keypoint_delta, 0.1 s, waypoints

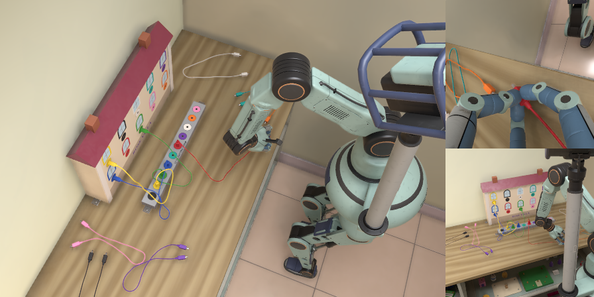R 227 1582 946, 47 73 49, -50 68 -53, 3, tips 0 -6 142, 11 2 144, -11 3 144. Base. Camera 2420, 4 87 49, 100 -4 0

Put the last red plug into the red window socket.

R500499500505492506494508493t500514491i471489478m529489479 B500500500
